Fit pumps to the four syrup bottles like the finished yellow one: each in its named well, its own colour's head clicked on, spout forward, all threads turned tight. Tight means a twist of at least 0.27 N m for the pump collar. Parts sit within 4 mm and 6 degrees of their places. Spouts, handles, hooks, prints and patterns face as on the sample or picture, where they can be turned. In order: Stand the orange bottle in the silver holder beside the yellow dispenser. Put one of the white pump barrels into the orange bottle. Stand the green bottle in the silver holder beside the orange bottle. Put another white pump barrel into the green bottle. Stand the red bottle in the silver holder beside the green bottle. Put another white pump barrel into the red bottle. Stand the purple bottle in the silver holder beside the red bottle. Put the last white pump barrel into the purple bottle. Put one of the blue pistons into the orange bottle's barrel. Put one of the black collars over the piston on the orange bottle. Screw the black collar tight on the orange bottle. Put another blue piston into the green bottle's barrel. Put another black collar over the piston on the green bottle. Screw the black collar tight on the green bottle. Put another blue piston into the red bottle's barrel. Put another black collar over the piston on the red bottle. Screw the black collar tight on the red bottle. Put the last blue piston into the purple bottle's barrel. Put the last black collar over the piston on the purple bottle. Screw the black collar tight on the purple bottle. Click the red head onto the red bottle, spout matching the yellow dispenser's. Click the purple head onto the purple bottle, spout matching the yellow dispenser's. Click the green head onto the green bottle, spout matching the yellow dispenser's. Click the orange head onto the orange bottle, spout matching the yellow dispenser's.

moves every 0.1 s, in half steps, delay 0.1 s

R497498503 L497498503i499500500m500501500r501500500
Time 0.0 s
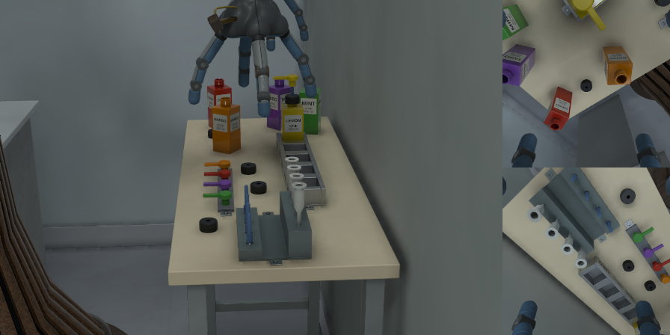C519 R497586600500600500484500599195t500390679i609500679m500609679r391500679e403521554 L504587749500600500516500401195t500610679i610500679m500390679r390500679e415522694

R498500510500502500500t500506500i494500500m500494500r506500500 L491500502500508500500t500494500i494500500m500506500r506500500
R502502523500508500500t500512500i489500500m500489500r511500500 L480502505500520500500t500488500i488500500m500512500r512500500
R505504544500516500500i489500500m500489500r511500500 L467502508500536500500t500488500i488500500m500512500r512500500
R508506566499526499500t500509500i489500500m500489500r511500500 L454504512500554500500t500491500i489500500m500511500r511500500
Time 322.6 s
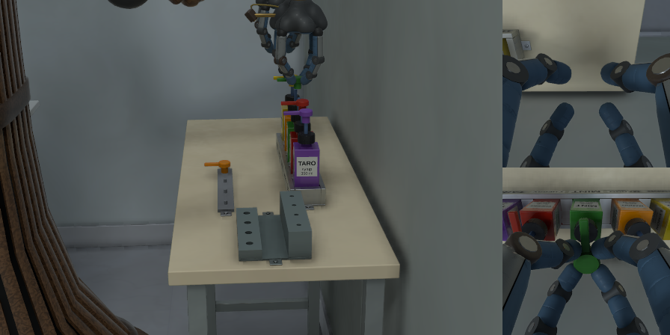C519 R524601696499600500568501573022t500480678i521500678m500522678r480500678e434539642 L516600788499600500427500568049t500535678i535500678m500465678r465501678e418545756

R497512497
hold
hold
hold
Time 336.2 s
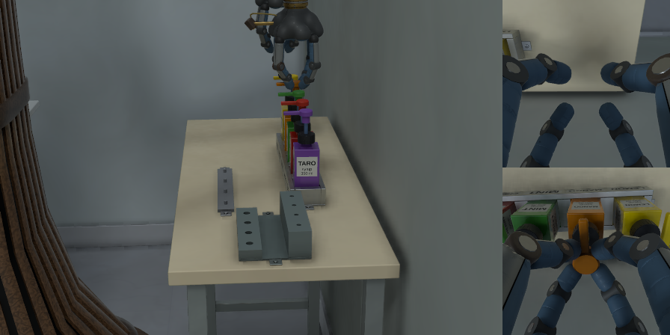C519 R524609716501600499571500570022t500479678i520500678m500521679r479500678e441532652 L516600788499600500427500569049t500535678i535500678m500465678r465501678e418544756

R496528496
R496528496
R495526494
hold
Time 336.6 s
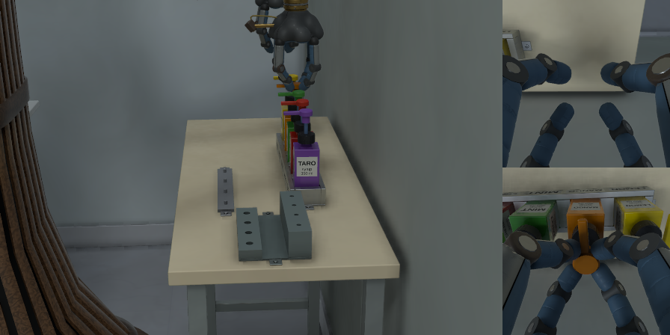C519 R524610716501600499571500570022t500480678i521500677m501521678r479500678e441532652 L516600788499600500427500569049t500535678i535500678m500465678r465501678e418544756

hold
R493518495t500528482i462500473m499459471r539499472
R492510494t500522487i469500480m499466478r532499479
R492504494501500501500t500518490i474500485m499472483r527499484
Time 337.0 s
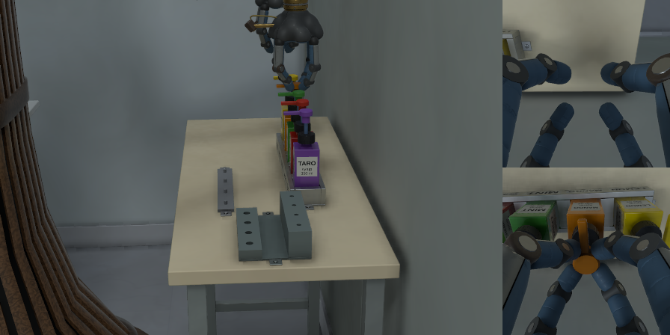C519 R523610716501600499571500570022t500480678i521500678m501521679r479501678e441532652 L516600788499600500427500569049t500535678i535500678m500465678r465501678e418544756

R493500493t500516492i478500488m499475486r523499487
R495500494t500514493i480500489m499478488r520500489
R494500497t500513493i482501490m499480489r518500490
Rt500513493i483501491m499482490r517500491
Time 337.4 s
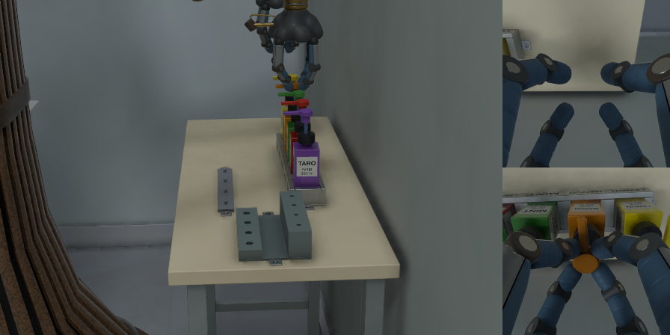C519 R523610716500600500571500570023t500478679i521499678m501521679r479500679e440533651 L516600788499600500427500568049t500535678i535500678m500465678r465501678e418545756

Rt500512494i484501492m499483491r516500492
Rt500509496i488501494m499487494r512500494
R497502497t500503499i496500498m500495498r504500498
R497504497t500499500i501500500m500500499r499500500
Rt500499500m500501500r499500500
R497502497t500498500i501500500m500501500r498500500
R497500497t500498500i502500500m500502500r498500500
R497498497t500494500i506500500m500506500r494500500
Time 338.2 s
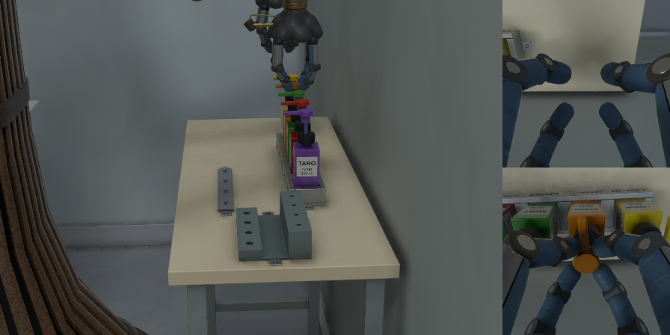C519 R523610716500600500571500570028t500476679i524500679m501523679r476500679e440533651 L516600788499600500427500568049t500535678i535500678m500465678r465501678e418545756

R497486497t500489499i513500499m499513499r489500499
R496470498i510500500m499511500r490500500
R490458498m499507500
R480454496
